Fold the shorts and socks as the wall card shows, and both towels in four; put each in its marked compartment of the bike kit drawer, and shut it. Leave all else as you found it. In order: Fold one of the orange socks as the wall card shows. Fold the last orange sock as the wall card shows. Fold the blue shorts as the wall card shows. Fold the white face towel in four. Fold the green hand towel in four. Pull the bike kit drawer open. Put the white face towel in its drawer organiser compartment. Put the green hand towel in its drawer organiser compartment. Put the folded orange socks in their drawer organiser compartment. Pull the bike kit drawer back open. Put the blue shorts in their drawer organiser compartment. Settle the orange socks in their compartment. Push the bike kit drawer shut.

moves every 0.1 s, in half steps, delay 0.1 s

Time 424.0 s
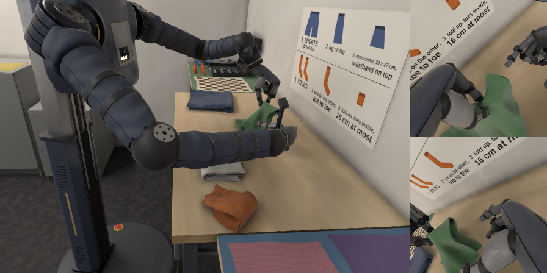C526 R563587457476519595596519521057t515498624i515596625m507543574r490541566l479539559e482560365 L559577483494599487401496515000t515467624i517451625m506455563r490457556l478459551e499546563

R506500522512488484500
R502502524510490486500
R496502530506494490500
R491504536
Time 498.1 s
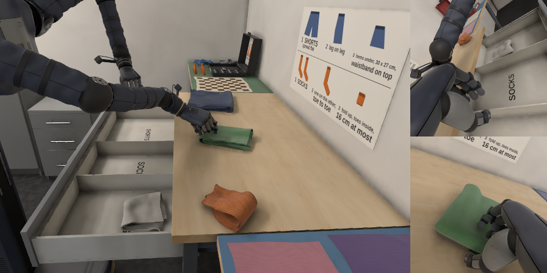C526 R508612492535591521591471472030t516516624i515579625m506544575r490541566l479539559e433555420 L425592525513597477454526585025t515474625i521433626m504433626r487433622l473430609e386480576

R502508498
Rt500503500i500496500
R504508499t500504500
Ri500495500
R505508497t499504500i500496500
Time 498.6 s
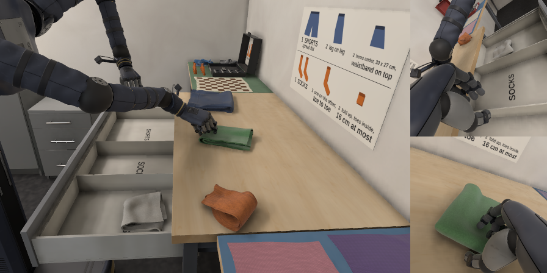C526 R508612493535591522592472472027t516518624i515576625m506544575r490541566l479539559e433555419 L425592525512597477454526585025t515474625i521433626m504433626r487433622l473430609e386480576

R505508497i500496500
R505508497t499503500i500496500
R505506497i500496500
R505506497t499502500i500496500
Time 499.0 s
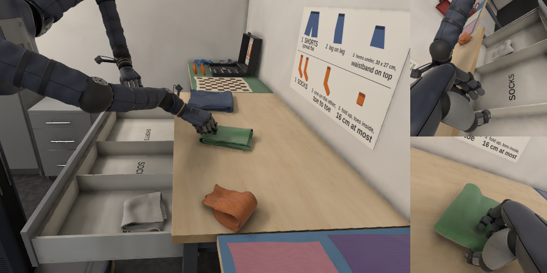C526 R509613492535591521592472472021t516522624i515573625m506544575r490541566l479539559e433555420 L425592525512597477454526585025t515474625i521433626m504433626r487433622l473430609e386480576

R505506497t499502501i500496500
R505506497t499502501i500495500
R505506497t499503500i500495500
R507508497t499504500i500495500
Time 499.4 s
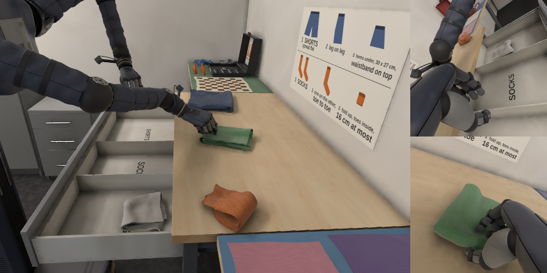C526 R510613492535591521592471472017t517524624i515569626m506544575r490541566l479539559e433555420 L425592525512597477454526585025t515474625i521433626m504433626r487433622l473430609e386480576

Rt498504500i500494500
R505506497t498503500i500494500
Rt498504500i500493500
Rt499504500i501492499
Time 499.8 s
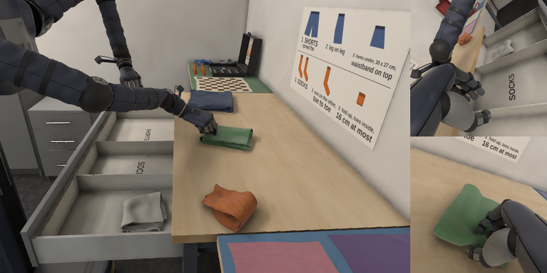C526 R511613492535591521592471472011t516528624i515565626m506544575r490541566l479539559e433555420 L425592525512597477454526585025t515474625i521433626m504433626r487433622l473430609e386480576

Rt499504500i501491499
R500506498t499505500i501495499
Rt499505500
Rt499506500
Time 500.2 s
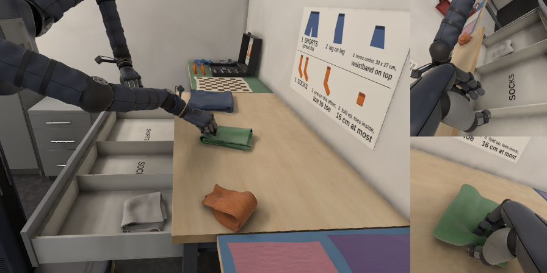C526 R511613492536591521591471472007t516531625i515562627m506544575r490541566l479539559e433555420 L425592525512597477454526585025t515474625i521433626m504433626r487433622l473430609e386480576

Rt499507499
Rt499508499
Rt499508499
Rt500508497i501489497m500500499
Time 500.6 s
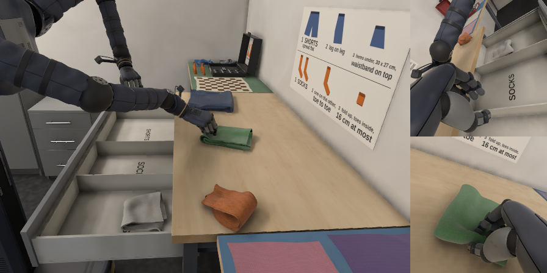C526 R511613492536591521591471472004t516535625i515563627m506544575r490541566l479539559e433555420 L425592525512597477454526585025t515474625i521433626m504433626r487433622l473430609e386480576

Rt501519493i503477492m500500497r500500498l500500498
Rt503528487i506467486r500500497
Rt503529486i507466484m500500497l500500497
R500502500m500500497r500500497
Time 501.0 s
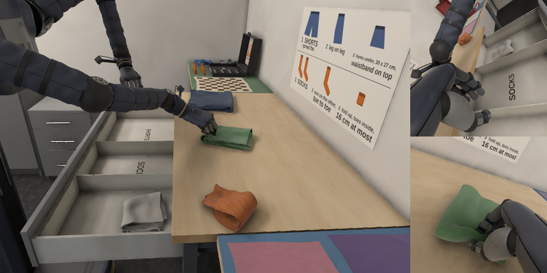C526 R511613492536591521591471472000t516539624i515561626m506544572r490541564l479539558e433555420 L425592525512597477454526585025t515474625i521433626m504433626r487433622l473430609e386480576

R498492502498500498500m500500497r500500497l501500498
R496478501498500491500m500500497l501501498e509490496
R496460501497502487500m500500497r499500497l501501498
R494448501495500485500m500500497l500500498
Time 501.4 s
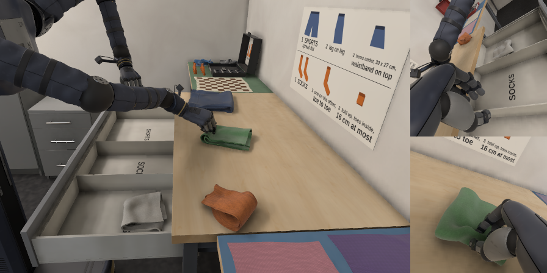C526 R511609492540590520590466472000t516540624i516559626m506544569r491540560l479540555e434553419 L425592525512597477454526585025t515474625i521433626m504433626r487433622l473430609e386480576

R492446500495498485500m500500497r500501497l500500498
R493446496497494487500m500500497l500500498
R491448494499490487500m500500497r500501498
R490450490498488489500r499501498l500501499e519478459
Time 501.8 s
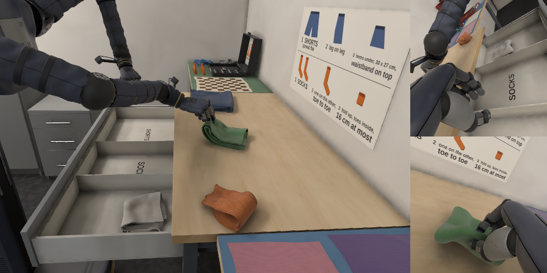C526 R510599492548586518587457475000t516540624i515560626m507544565r490541558l479540553e436551415 L425592525512597477454526585025t515474625i521433626m504433626r487433622l473430609e386480576

R486450487498488491500m500501498l500501499
R485448485498488491500r500501499
R482450480498486489500r500501499l500501499
R480452478498486489500
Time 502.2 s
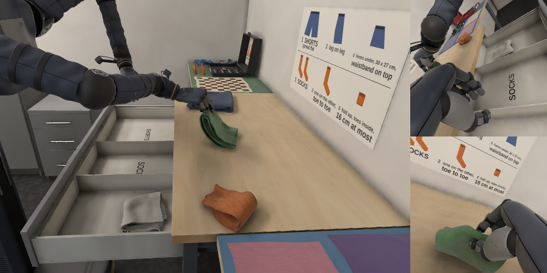C526 R507588489552583521585450483000t517541623i515560626m507545563r490542556l478541551e440546406 L425592525512597477454526585025t515474625i521433626m504433626r487433622l473430609e386480576

R482458478498488491500e509478457
R484464480499490494500r500501500e508478463
R485474485499492494500e504486470
R490482490
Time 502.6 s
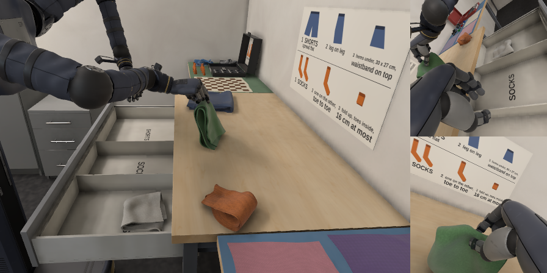C526 R503578485555579525583445492000t518541623i515560626m507545563r490543555l478542551e441542395 L425592525512597477454526585025t515474625i521433626m504433626r487433622l473430609e386480576

R495492495
hold
R500500500
hold
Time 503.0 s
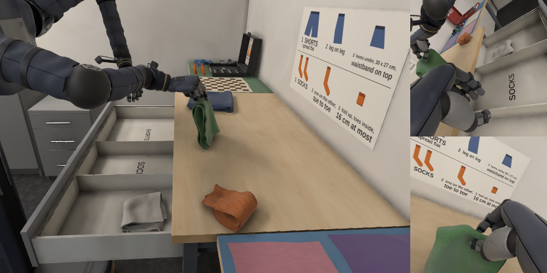C526 R502576483556578526582443493000t518541623i515560626m507545563r490543556l478542551e442541393 L425592525512597477454526585025t515474625i521433626m504433626r487433622l473430609e386480576

hold
hold
hold
hold
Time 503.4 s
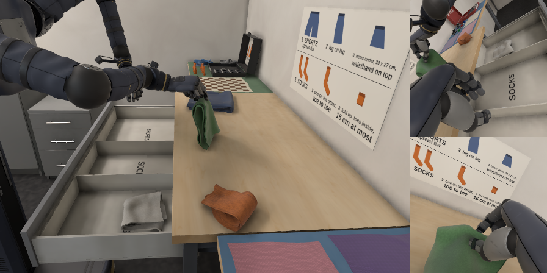C526 R502576483556578526582443493000t518541623i515560626m507545563r490543556l478542551e442541393 L425592525512597477454526585025t515474625i521433626m504433626r487433622l473430609e386480576

hold
R498500498500498500500
R488498491500494500500
R475496481500488500500
R462494468500482500500
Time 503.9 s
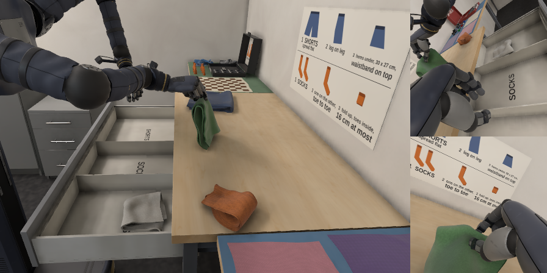C526 R501576483556579527582443495000t518541623i515560626m507545563r490543556l478542551e442541391 L425592525512597477454526585025t515474625i521433626m504433626r487433622l473430609e386480576

R452494457500478500500e489486424
R446496454500476502500e486482419
R446496456500474502500e480484420
R447498458500474502500e475486421
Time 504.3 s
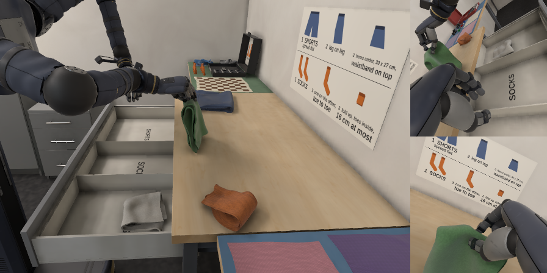C526 R489575474549579536582444510000t519541623i515560626m507545563r490543556l478542551e438538372 L425592525512597477454526585025t515474625i521433626m504433626r487433622l473430609e386480576

R448498457500474502500e471484423
R448498457499474504500e468484428
R450498457501474504500e464482429
R450500457502472502500e458482428
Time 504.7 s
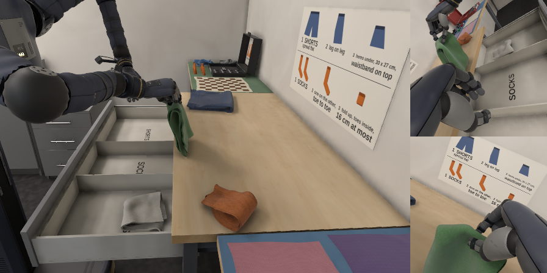C526 R479574466542580544580445524000t520540624i516559626m507545563r490543556l478542551e433535359 L425592525512597477454526585025t515474625i521433626m504433626r487433622l473430609e386480576

R450502455500470500500e452480427
R452502453500468500500
R453504451500466502500i506469485
R453508449500464502500
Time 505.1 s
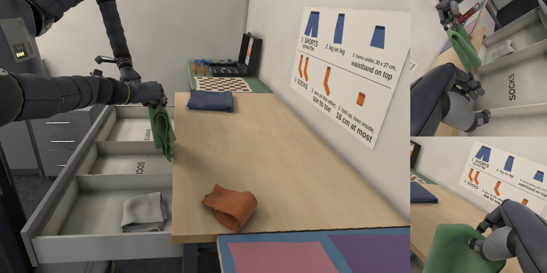C526 R467575456531580552573446540000t520540624i516559626m507545563r490543556l478542551e423531344 L425592525512597477454526585025t515474625i521433626m504433626r487433622l473430609e386480576

R455508452500464500500
R452510453500464500500
R454510456502464500500
R455510460502464502500
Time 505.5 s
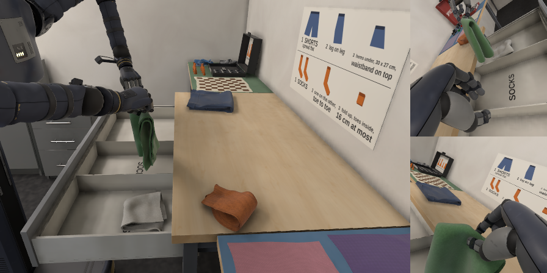C526 R456576446516580558560446559000t521540624i516558626m507545563r490543556l478542551e410528332 L425592525512597477454526585025t515474625i521433626m504433626r487433622l473430609e386480576

R454512464500464502500
R455512470500466500500
R454512476500466500500
R453512480502464500500
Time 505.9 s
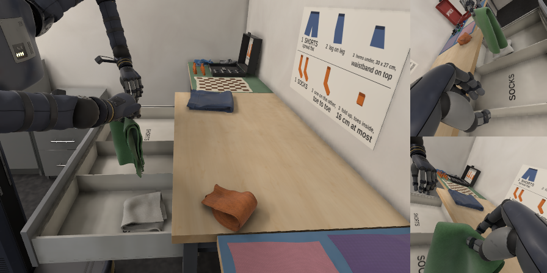C526 R445579438500580560543446572000t522540624i516558626m507545563r490543556l478542551e401528326 L425592525512597477454526585025t515474625i521433626m504433626r487433622l473430609e386480576

R453512482502464500500
R454514484502466500500
R452514486502466500500
R451516488502464500500
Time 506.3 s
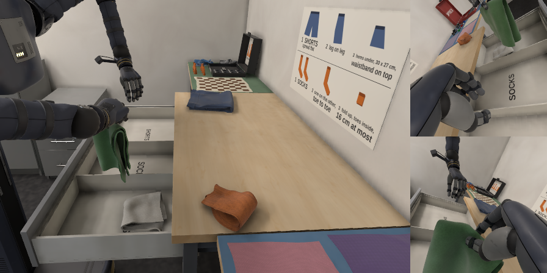C526 R434581434485579559523444580000t524540624i516557626m507545563r490543556l478542551e399528325 L425592525512597477454526585025t515474625i521433626m504433626r487433622l473430609e386480576

R453516490502464500500
R457514493502468500500t495528487
R462512494500472500500
R470510498500478500500
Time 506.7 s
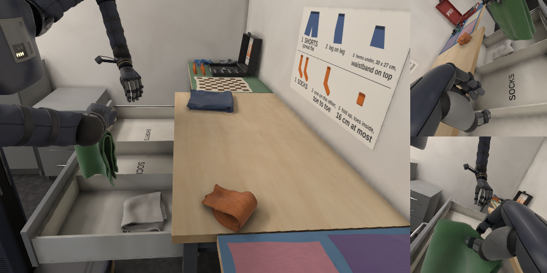C526 R424585432470578555502443582000t525540624i516557625m507545563r490543556l478542551e401530327 L425592525512597477454526585025t515474625i521433626m504433626r487433622l473430609e386480576

R478508499500484500500
R488504500500490502500
hold
hold
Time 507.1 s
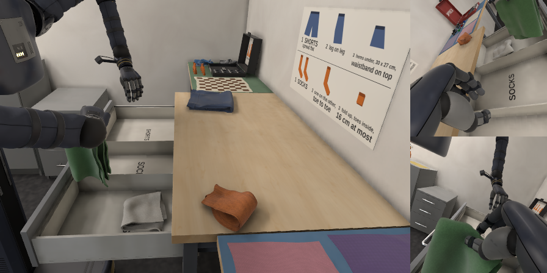C526 R418587431463578551492443582000t525540624i516557625m507545563r490543556l478542551e403531328 L425592525512597477454526585025t515474625i521433626m504433626r487433622l473430609e386480576

hold
hold
hold
hold
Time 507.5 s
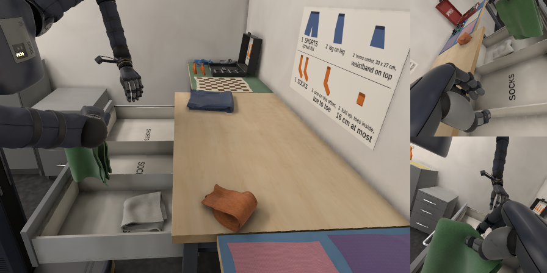C526 R418587431463578551492443582000t525540624i516557625m507545563r490543556l478542551e403531328 L425592525512597477454526585025t515474625i521433626m504433626r487433622l473430609e386480576

R500500502
hold
hold
hold
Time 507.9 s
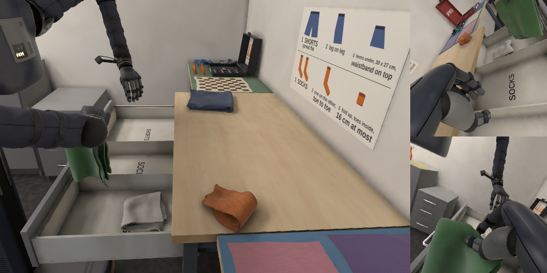C526 R418587432463578551492443582000t525540624i516557625m507545563r490543556l478542551e403531328 L425592525512597477454526585025t515474625i521433626m504433626r487433622l473430609e386480576

hold
hold
hold
hold
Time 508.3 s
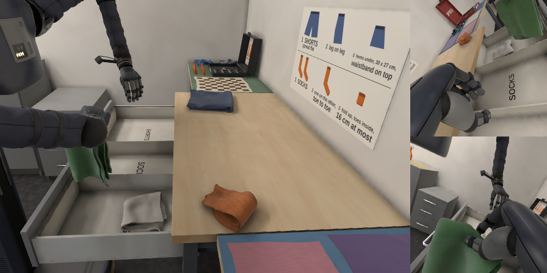C526 R418587432463578551492443582000t525540624i516557625m507545563r490543556l478542551e403531328 L425592525512597477454526585025t515474625i521433626m504433626r487433622l473430609e386480576

hold
hold
hold
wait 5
R500502490
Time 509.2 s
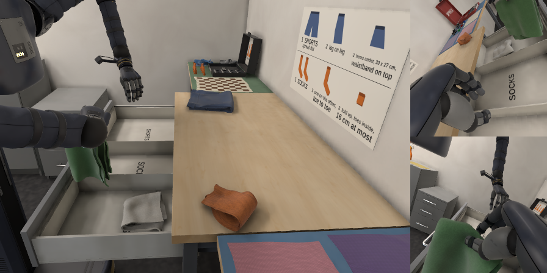C526 R418587432463578551492443582000t525540624i516557625m507545563r490543556l478542551e403531328 L425592525512597477454526585025t515474625i521433626m504433626r487433622l473430609e386480576

R501506478498500500500
R502514472496500499500
R502520472496500499500
R502526482496500499500
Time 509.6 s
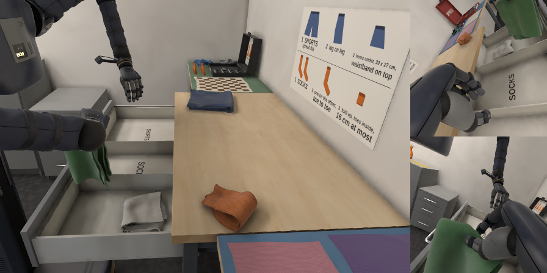C526 R419588428463579550492444582000t525540624i516557625m507545563r490543556l478542551e401530327 L425592525512597477454526585025t515474625i521433626m504433626r487433622l473430609e386480576

R501532494
R499538504
R498540508
R498540512
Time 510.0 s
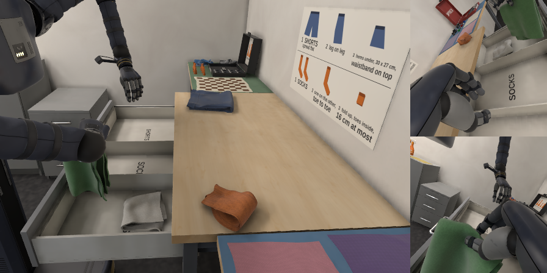C526 R419596426464580549492445583000t525540624i516557625m507545563r490543556l478542551e402534328 L425592525512597477454526585025t515474625i521433626m504433626r487433622l473430609e386480576

R497538516502500500500
R497536522504500501500
R497534522
R499530514502500500500
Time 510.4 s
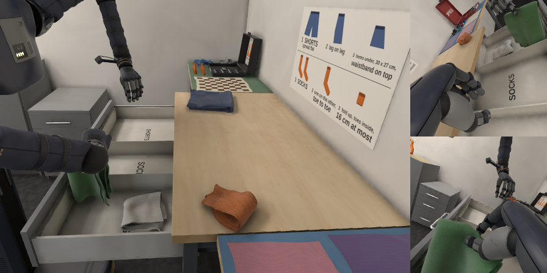C526 R418604429463578550492444582000t525540624i516557625m507545563r490543556l478542551e405538331 L425592525512597477454526585025t515474625i521433626m504433626r487433622l473430609e386480576

R500524500
R502520482
R503516468500500498500
R505516458
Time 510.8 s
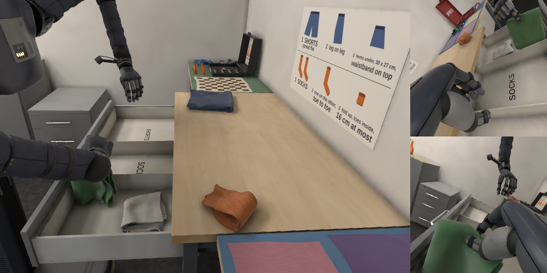C526 R418609429463578551492443582000t525540624i516557625m507545563r490543556l478542551e406541333 L425592525512597477454526585025t515474625i521433626m504433626r487433622l473430609e386480576

R503516456
R504518462496500499500
R505520468492500498500
R502524472490500498500
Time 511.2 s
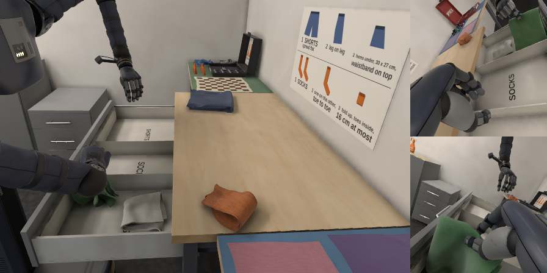C526 R419613420464579550492444582000t525540624i516557625m507545563r490543556l478542551e403541331 L425592525512597477454526585025t515474625i521433626m504433626r487433622l473430609e386480576

R502526472489500496500
R501526474491502496500
R503522478493502496500
R501518484492500498500
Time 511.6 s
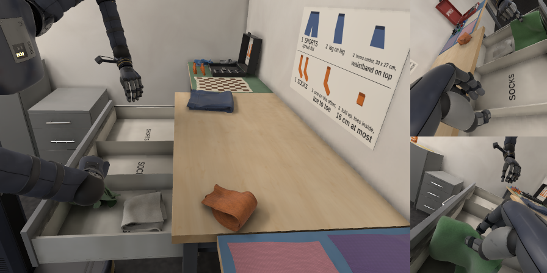C526 R420619414466583545491450586000t525540624i516557625m507545563r490543556l478542551e401540330 L425592525512597477454526585025t515474625i521433626m504433626r487433622l473430609e386480576

R500514490494500499500
hold
R498502498
hold
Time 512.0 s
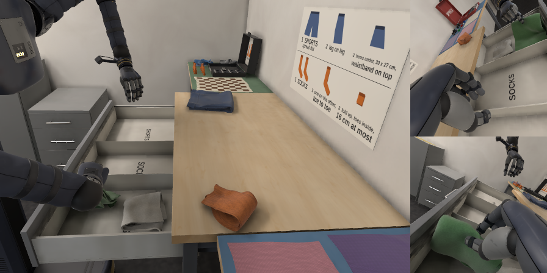C526 R420622412467585542491453588000t525540624i516557625m507545563r490543556l478542551e401540330 L425592525512597477454526585025t515474625i521433626m504433626r487433622l473430609e386480576

R500500500
hold
R500500500498500500500
R501506494496500499500
R500514488493502496500
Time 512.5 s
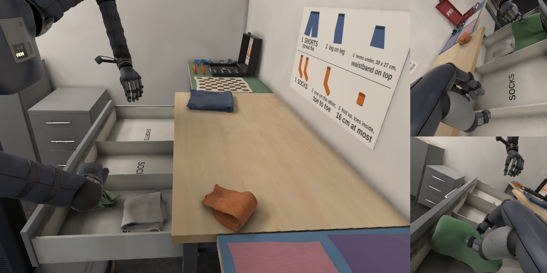C526 R420622412467585542491454588000t525540624i516557625m507545563r490543556l478542551e401540330 L425592525512597477454526585025t515474625i521433626m504433626r487433622l473430609e386480576

R499520484489504496500
R500524482487504495500
R502528480485504495500
R500528480485504495500
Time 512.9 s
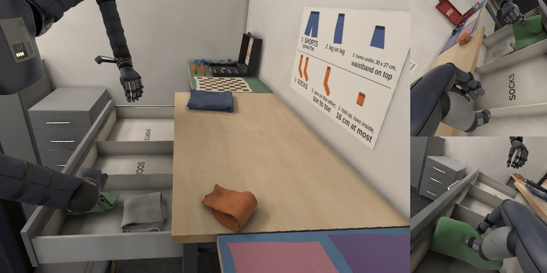C526 R420626408471589536492460591000t525539624i516556625m507545563r490543556l478542551e400540329 L425592525512597477454526585025t515474625i521433626m504433626r487433622l473430609e386480576

R500528482485504495500
R501528484485504495500
R501530484483504494500
R501530484481504494500
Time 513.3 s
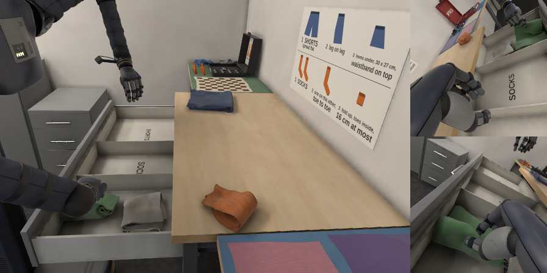C526 R420633404475593526494471596000t525539624i516556625m507545563r490543556l478542551e400539329 L425592525512597477454526585025t515474625i521433626m504433626r487433622l473430609e386480576

R501530486481504494500
R500530488481504494500
R500528490483502494500t495529486
R500524490484502497500
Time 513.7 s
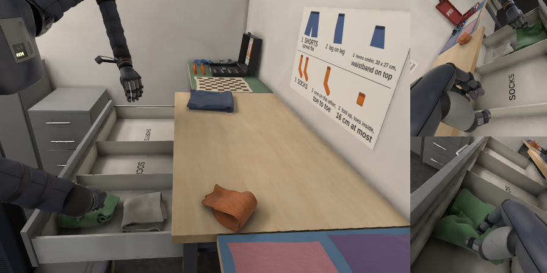C526 R421640400479597514496485599000t525539624i516556625m507545563r490543556l478542551e401539329 L425592525512597477454526585025t515474625i521433626m504433626r487433622l473430609e386480576

R502518492488502498500
R501514496493502496500
hold
R498502500498500500500
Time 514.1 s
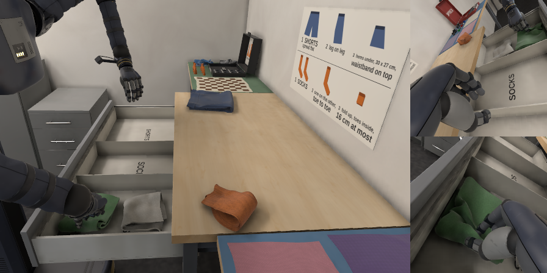C526 R421644398482598505497494600000t525539624i516556625m507545563r490543556l478542551e403539330 L425592525512597477454526585025t515474625i521433626m504433626r487433622l473430609e386480576

hold
R500500500
R500498500
R500490500504498501500
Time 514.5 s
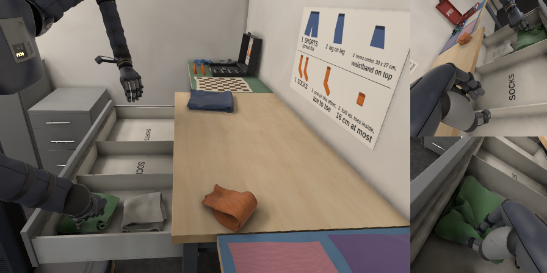C526 R421644398482598505497495600000t525539624i516556625m507545563r490543556l478542551e403539330 L425592525512597477454526585025t515474625i521433626m504433626r487433622l473430609e386480576

R500482500508496502500
R502474500511496504500
R502466502515494505500
R503464505518494504500
